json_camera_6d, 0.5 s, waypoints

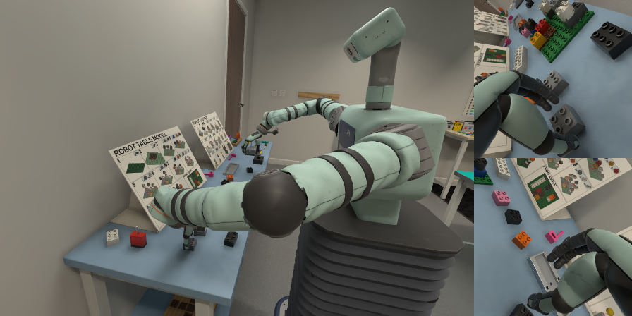R 74 -28 1146, -5 94 33, -97 2 -22, 46, tips 12 10 104, 18 69 106, 4 69 105. L -139 243 655, -5 94 34, -14 33 -93, 46, tips 13 -10 104, 18 -68 105, 3 -69 105. Base. Camera 483, 5 -94 -33
{"right": {"position": [0.074, -0.028, 1.146], "rotation": [0.217, 0.331, -0.918, -0.975, 0.021, -0.223], "gripper": 0.046, "thumb": [0.012, 0.010, 0.104], "index": [0.018, 0.069, 0.106], "middle": [0.004, 0.069, 0.105]}, "left": {"position": [-0.139, 0.243, 0.655], "rotation": [0.989, 0.095, -0.116, -0.142, 0.330, -0.933], "gripper": 0.046, "thumb": [0.013, -0.010, 0.104], "index": [0.018, -0.068, 0.105], "middle": [0.003, -0.069, 0.105]}, "base": [0.000, 0.000, 0.000]}

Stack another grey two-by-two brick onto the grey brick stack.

{"right": {"position": [0.074, -0.028, 1.146], "rotation": [0.217, 0.331, -0.918, -0.975, 0.021, -0.223], "gripper": 0.046, "thumb": [0.012, 0.009, 0.104], "index": [0.018, 0.069, 0.105], "middle": [0.004, 0.069, 0.106]}, "left": {"position": [-0.139, 0.251, 0.658], "rotation": [0.989, 0.098, -0.115, -0.141, 0.323, -0.936], "gripper": 0.044, "thumb": [0.013, -0.012, 0.104], "index": [0.018, -0.067, 0.105], "middle": [0.003, -0.067, 0.105]}, "base": [0.000, 0.000, 0.000]}
